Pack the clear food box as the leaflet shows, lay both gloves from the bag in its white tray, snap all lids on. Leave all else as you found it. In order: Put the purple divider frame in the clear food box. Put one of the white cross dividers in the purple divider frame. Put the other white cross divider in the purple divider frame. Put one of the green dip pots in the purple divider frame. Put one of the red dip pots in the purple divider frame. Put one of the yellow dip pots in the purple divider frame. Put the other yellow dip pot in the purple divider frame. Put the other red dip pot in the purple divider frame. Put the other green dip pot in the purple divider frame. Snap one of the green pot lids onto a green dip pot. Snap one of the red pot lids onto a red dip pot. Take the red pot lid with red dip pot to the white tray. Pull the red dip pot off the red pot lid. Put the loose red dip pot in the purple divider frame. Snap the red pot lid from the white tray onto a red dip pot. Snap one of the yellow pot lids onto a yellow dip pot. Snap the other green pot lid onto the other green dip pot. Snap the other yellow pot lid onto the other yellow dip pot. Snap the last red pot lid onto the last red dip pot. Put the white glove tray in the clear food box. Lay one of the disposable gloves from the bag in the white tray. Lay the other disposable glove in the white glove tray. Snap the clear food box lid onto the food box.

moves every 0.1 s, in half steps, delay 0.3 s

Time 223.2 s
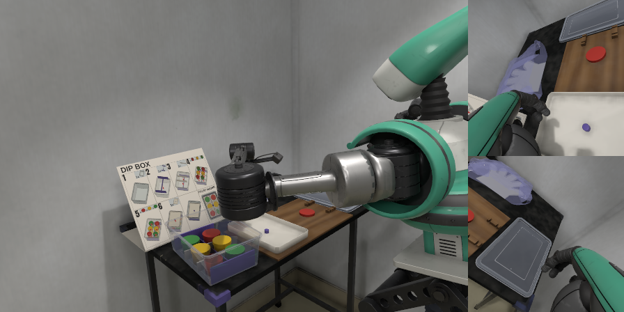C514 R641586558500600500435500576066t515506625i524588626m506587626r490540566l478539560e720579501 L513603507500600499486499401068t515494624i524412626m506412625r490460566l479461560e501554398

L585500569503490500500
L585500569501490501500e521496589
L585500569501492501500e528494591
L585502569503492500500e535498590
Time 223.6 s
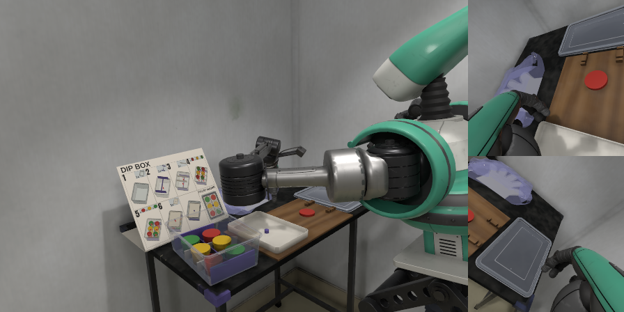C514 R641586558500600500435500576066t515506625i524588626m506587626r490540566l478539560e720578501 L530603520500600499491499400068t515494624i524412626m506412625r490460566l479461560e502554415

L584510567503490500500e541504584
L575534559e544516576
L562558549e542528562
L545566535e534532544
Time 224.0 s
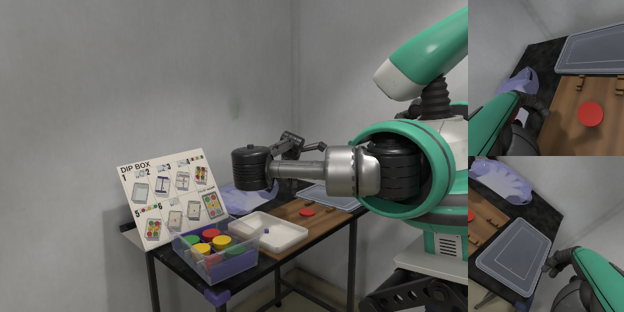C514 R641586558500600500435500576066t515506625i524588626m506587626r490540566l478539560e720578501 L551603536500600500499500400068t515494624i524412626m506412625r490460566l479461560e508554434

L528556523
L513534512
hold
hold
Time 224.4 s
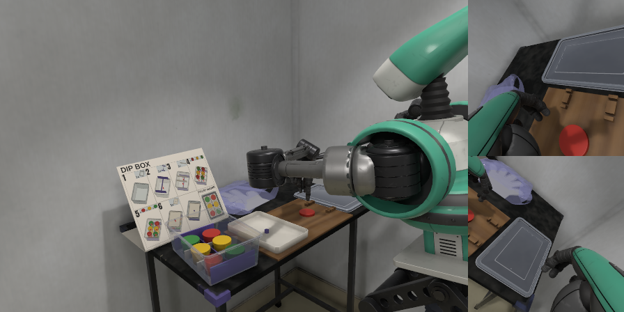C514 R642586559500600500435500576066t515506625i524588626m506587626r490540566l478539560e720578501 L563615546500600500501500400068t515494624i524412626m506412625r490460566l479461560e517558448

hold
L500526497500498500500
L502552496
L502560496
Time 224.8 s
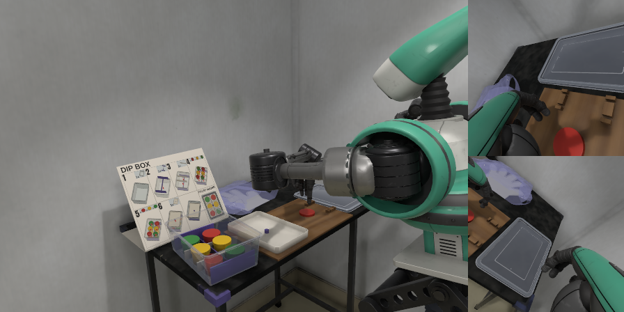C514 R641586558500600500435500576066t515506625i524588626m506587626r490540566l478539560e720578501 L564618546500600501501501400068t515494624i524412626m506412625r490460566l479461560e519561450

L500552497501500501500
L500538497
L500524497
L500510500
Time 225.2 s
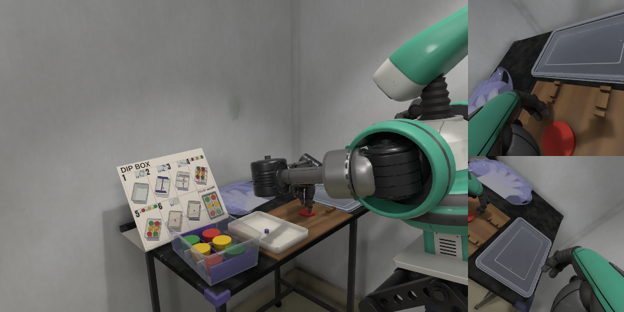C514 R641586559500600500435500576066t515506625i524588626m506587626r490540566l478539560e720578501 L565628546500600500502500400068t515494624i524412626m506412625r490460566l479461560e520565450

hold
hold
Lt500494500i500505500m500506500
Lt500488500i500511500m500511500
Lt500492500i500507500m500508500
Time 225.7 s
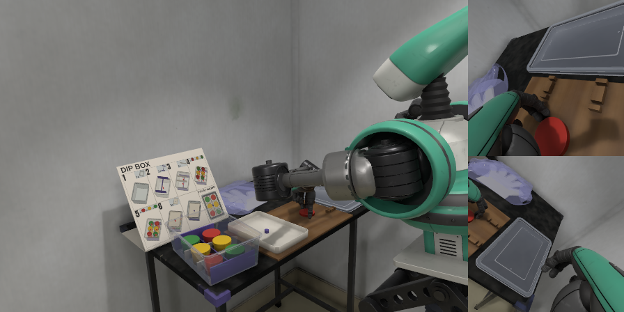C514 R641586558500600500435500576066t515506625i524588626m506587626r490540566l478539560e720578501 L565632546500600501502501400068t515495624i524412626m506412625r490460566l479461560e521568450

Lt501494500i500501500m500501500r500500499
Lt501489499i500501499m500501499r500500497l500500498
L499504501t501486499i500503499m500503499l500500497
L499496501r500500497e497492500
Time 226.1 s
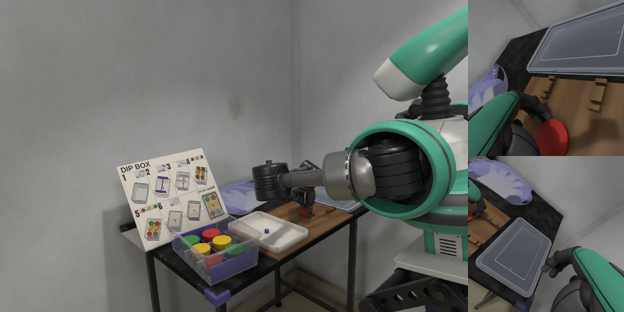C514 R642586558500600500435500576066t515506625i524588626m506587626r490540566l478539560e720578501 L565632546500600501502501400057t514491624i524420626m506420625r490460566l479461560e521568450

L497486500t501486499i499505500m500505500r500500497l501500497e494486500
L497464500i499507500m500506499r500500497e492480497
L497440497m500507499r500500497l501499498e490472495
L485432481r500500497l500500498e477468480
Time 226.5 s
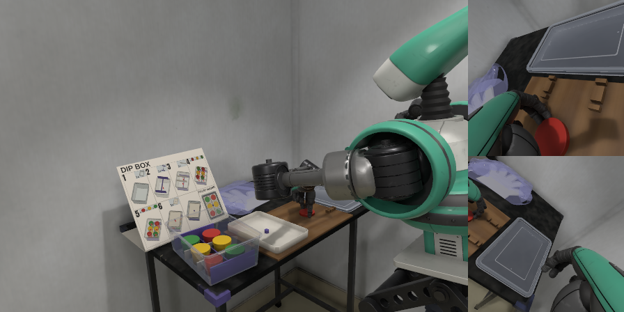C514 R642586558500600500435500576066t515506625i524588626m506587626r490540566l478539560e720579501 L565631546500600501502501400054t515488624i524419625m506419625r490460563l479461557e521567450

L460442455l500500498e459470454
L437458436t500488499r500499497l500500498e447478426
L428470425e448480412
L425478419499500499500e454482407
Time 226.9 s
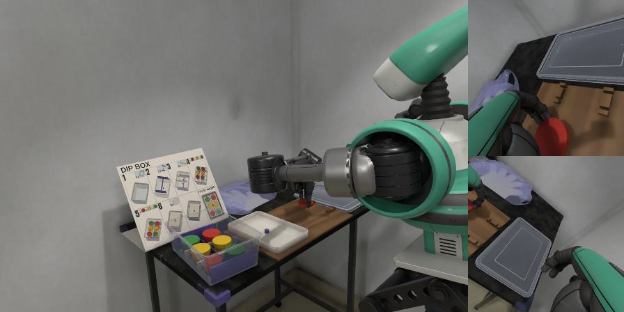C514 R642586558500600500435500576066t515506625i524588626m506587626r490540566l478539560e720578500 L562620543499600501502501400054t515488624i524419625m506419625r490460559l479460554e517562448

L425480419r499499499l500499499e462484403
L424480421e469484399
L424480421
L425480419r500498499l500499499
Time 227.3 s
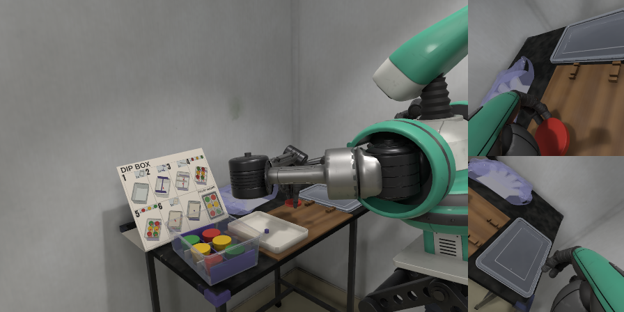C514 R641586558500600500435500576066t515506625i524588626m506587626r490540566l478539560e720578500 L546613527500600502502502400054t515488624i524419625m506419625r490459557l479460552e506558430

L424478421
L424478421499500499500
L424480421
L424482421499502499500
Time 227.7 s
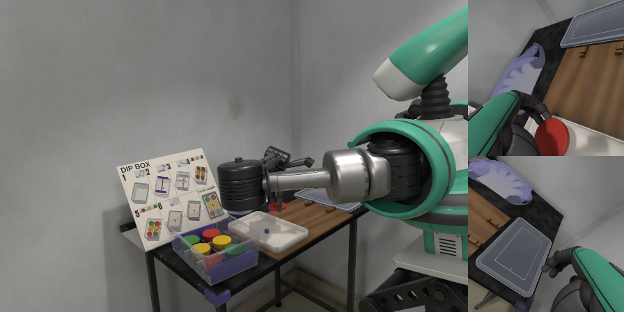C514 R641586558500600500435500576066t515506625i524588626m506587626r490540566l478539560e720578500 L530609511499600502502502400054t515488624i524419625m506419625r490458556l478459551e501555409

L425486419499506499500
L424492421499510499500
L424498421497514500500
L424500421499518501500
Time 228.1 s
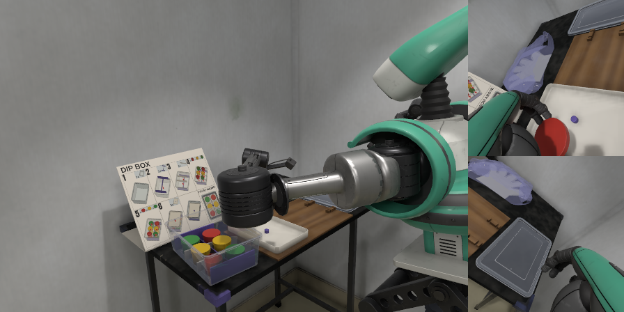C514 R641586558500600500435500576066t515506625i524588626m506587626r490540566l478539560e720578500 L513605494500600502501502400054t515488624i524419625m506419625r490457556l478459550e502553387

L424502421500518500500
L424502421499518499500
L424502421499520499500
L432502430500518500500
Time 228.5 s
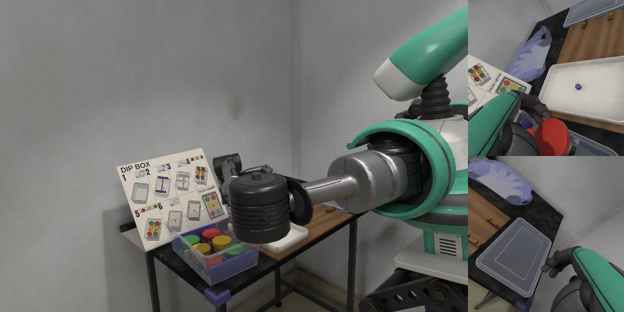C514 R641586558500600500435500576066t515506625i524588626m506587626r490540566l478539560e720578500 L496604477500600501490501401054t515488624i524419625m506419625r490457556l478459550e507552372

L448500445500514500500
L468500464499508501500
L487500485
hold
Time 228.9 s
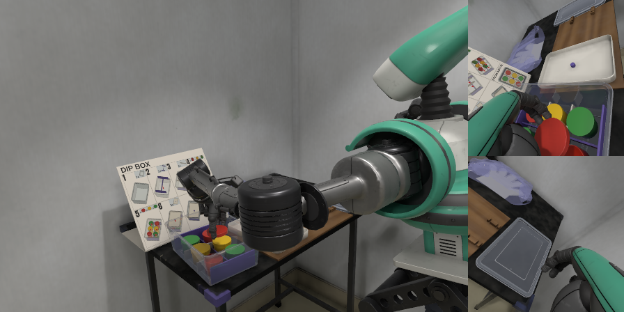C514 R641586558500600500435500576066t515506625i524588626m506587626r490540566l478539560e720578500 L481605461501600502477502403054t515488624i524419625m506419625r490457556l478459550e511551365

hold
L500528500
L501554499
L504568499
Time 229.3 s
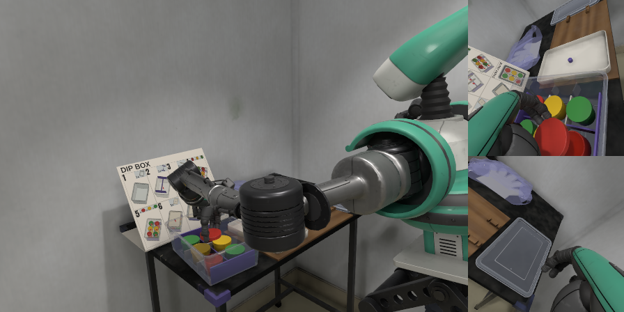C514 R641586558500600500435500576066t515506625i524588626m506587626r490540566l478539560e720578500 L478605458500600501475501403054t515488624i524419625m506419625r490457556l478459550e511551364

L503564500
L501548499
L501530499
L500520500
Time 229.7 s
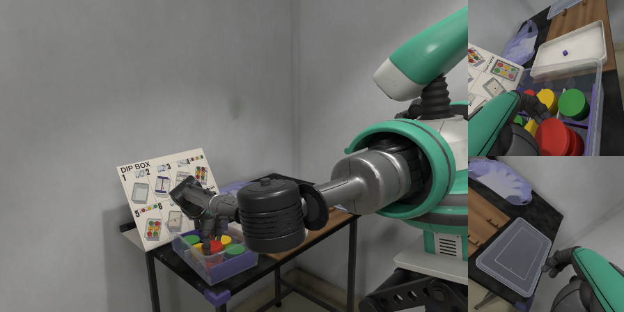C514 R641586558500600500435500576066t515506625i524588626m506587626r490540566l478539560e720578500 L478616458500600501475501403054t515488624i524419625m506419625r490457556l478459550e511552365

L500516500
L500510500
hold
hold
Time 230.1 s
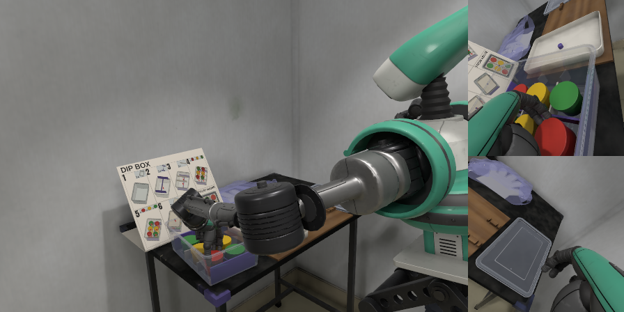C514 R641586558500600500435500576066t515506625i524588626m506587626r490540566l478539560e720578500 L478622458500600501475501403054t515488624i524419625m506419625r490457556l478459550e510554366

hold
hold
Lt499491499i500505499m500505499
Lt500497500i500502500m500502500
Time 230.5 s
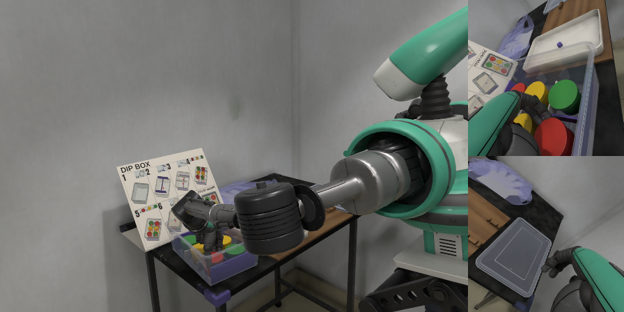C514 R641586558500600500435500576066t515506625i524588626m506587626r490540566l478539560e720578500 L478623458500600501475501403054t515488624i524419625m506419625r490457556l478459550e510554366

Lt500501500i500499500m500499500
Li500498500m500498500
Lt500501500i500498500m500498500
Lt500502500i500498500m500498500
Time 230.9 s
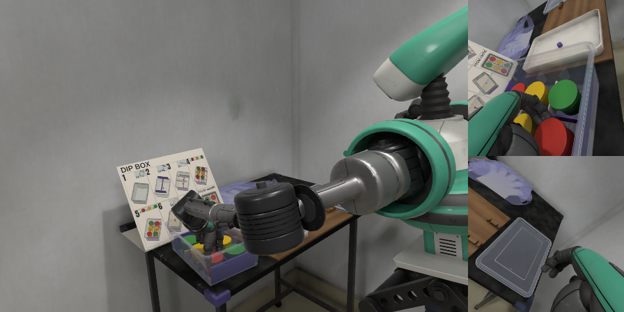C514 R641586558500600500435500576066t515506625i524588626m506587626r490540566l478539560e720578500 L478623458500600501475501403055t514489624i524419625m506419625r490457556l478459550e510554366

hold
L500498500i500498500r500501502l500501501
L500494500t501500500r500503503l500501503
L500486500497502500500r500501505l501502506
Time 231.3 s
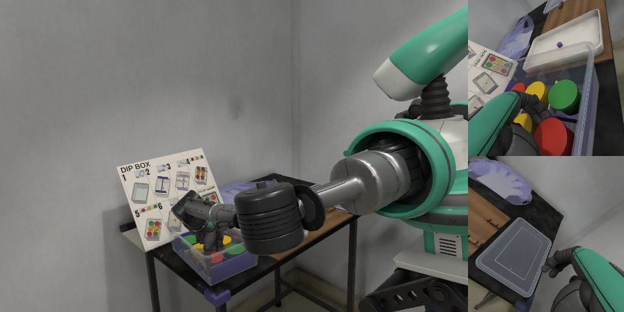C514 R641586558500600500435500576066t515506625i524588626m506587626r490540566l478539560e720578500 L478623458500600501475501403059t514491624i524417625m506416625r490457556l478459550e510554366

L500482500r500501504l500500504
L500486500l500500502
L500494500499500501500r500500502l500500502
Lr500500502
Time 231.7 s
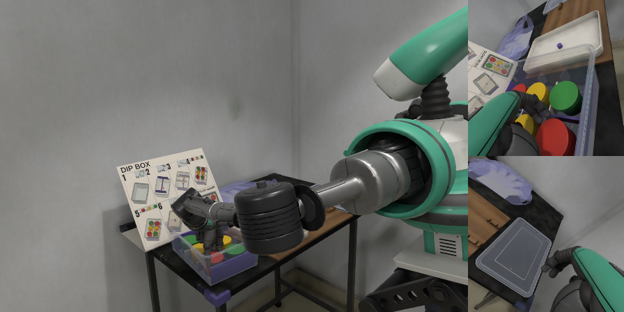C514 R641586558500600500435500576066t515506625i524588626m506587626r490540566l478539560e720578500 L478621458500600500474500403061t515491624i524415625m506416625r490459560l478460555e510554366

Lr500500502
Lt500497500i499503500m500503500r500501503l501501503
Lt500491500i499509500m500508500
Lt500488500i500512500m500512500r500500502
L499500501t500489500i500512500m500512500
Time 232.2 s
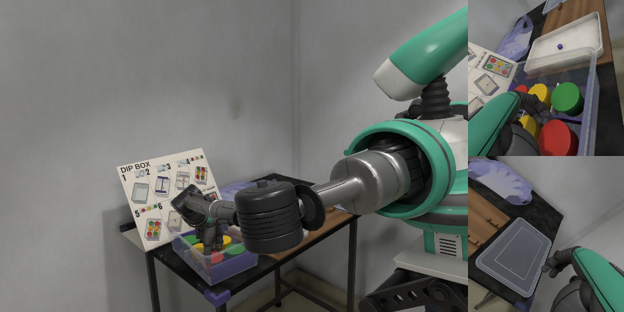C514 R641586558500600500435500576066t515506625i524588626m506587626r490540566l478539560e720578500 L478620458500600499474499403061t515491624i524415625m506416625r490459563l478460557e510553366

Lt500490500i500511500m500511500
Lt500492500i500505500m500505500
L501498501t500497500i500504500m500503500
Lt500501500i500501500
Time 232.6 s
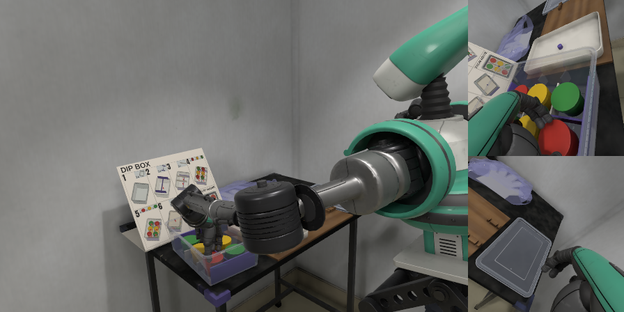C514 R641586558500600500435500576066t515506625i524588626m506587626r490540566l478539560e720578500 L478620458500600499474499403038t515480624i524427625m506428625r490460566l479461560e510553366

Lt500496499i500504499m500504499r500500499l500499499
Lt500498500i500501500m500501500r499500500
Lt500495499i500502500m500502500r500500499
L499508499t500500501i500499500m500499500r500500501
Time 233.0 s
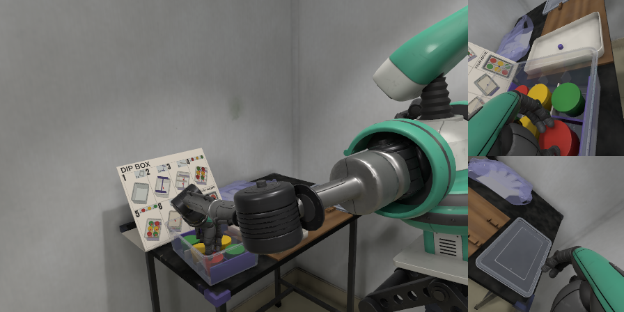C514 R641586558500600500435500576066t515506625i524588626m506587626r490540566l478539560e720578500 L478620458500600499474499403025t515474624i524434625m506433625r490460566l479461560e510554366

L499516499t500501500i500499500m500499500
L500518500
L501524499i500498501
L501530499499500499500m500498501
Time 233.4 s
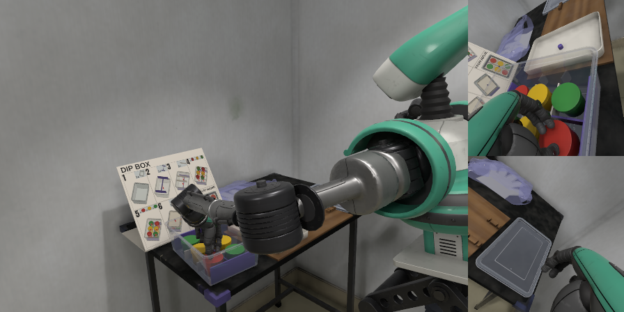C514 R641586558500600500435500576066t515506625i524588626m506587626r490540566l478539560e720578500 L478621458500600499474499403020t515471624i524436625m506436625r490460565l479460559e510554366

L500536497i500497501
L500536497i500496502
L499534496t500498500i500498501m500499501r500500499
L499524496t501493499i500501500m500502500r500500497l500500499
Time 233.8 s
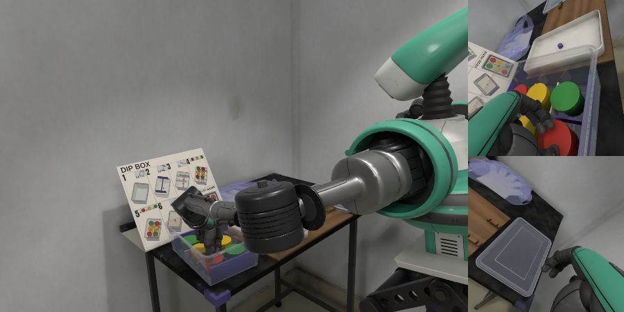C514 R642586558500600500435499576066t515506625i524588626m506587626r490540566l478539560e720578500 L478622459499600500474500403021t515472624i523437625m506436624r490460566l479460559e510554367

L499512496t501490498i500501499m500503499l501500497
L499496496t501491498r500500497
L500482497t500494499i500501500m500501500r500500497l501499498
L500478500t499506502i501496502m500496502r500500502l500500502
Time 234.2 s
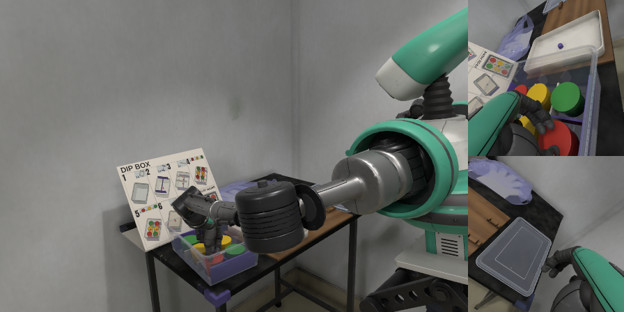C514 R642586558500600500435500576066t515506625i524588626m506587626r490540566l478539560e720578500 L478622459499600499474499403021t515473624i523438625m506436625r490460565l479460559e510554367

Lr500500502l500500502
Lm500497501r500500502
Li500499500r500500502l500500501
hold
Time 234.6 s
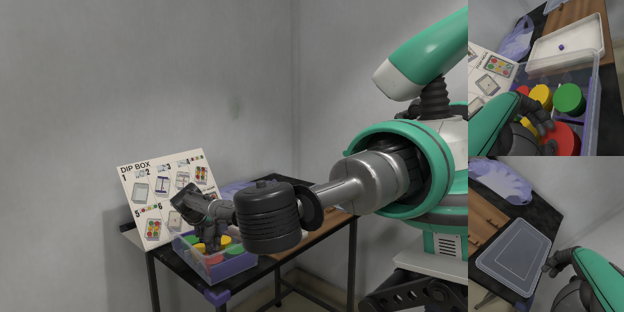C514 R641586558500600500435500576066t515506625i524588626m506587626r490540566l478539560e720578501 L478619458500600499474499403014t515467623i523437625m506437625r490460563l479460556e510553366

L500490500
L500460500l500501501
L500434500
L500428500
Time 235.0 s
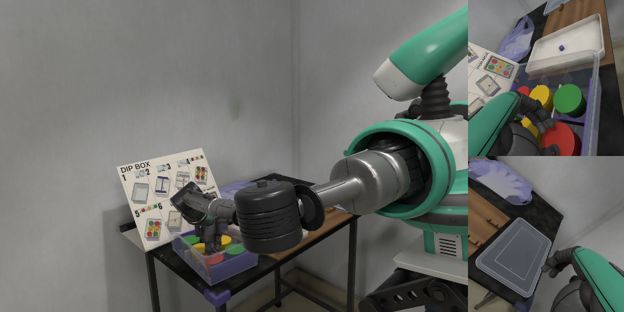C514 R641586558500600500435500576066t515506625i524588626m506587626r490540566l478539560e720578501 L478619459500600499474499403022t515472624i524434626m506435626r490460566l479460559e510553366

L501442499
L500468500
hold
hold
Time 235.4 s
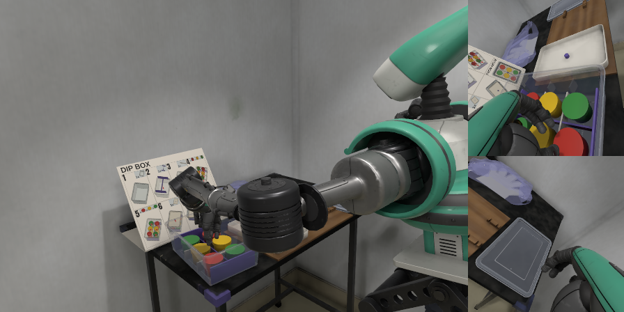C514 R642586558500600500435500576066t515506625i524588626m506587626r490540566l478539560e720578501 L478607458500600499474499403023t515472624i524434626m506434626r490460566l478461560e511552365

hold
Lt500501500
Lt500506501i499492501m500504497
Lt500519502i497478502m499518482
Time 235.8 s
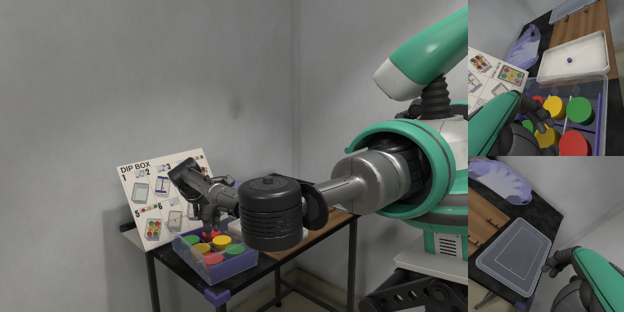C514 R641586558500600500435500576066t515506625i524588626m506587626r490540566l478539560e720578500 L478603458500600499474499403023t515472624i524434626m506434626r490460566l478461560e511551365

Lt500531500i494469500m499520466
Lt500532498i495472498m500514461
Lt500522497i494482496m501504474
Lm501502487
Lm501501494
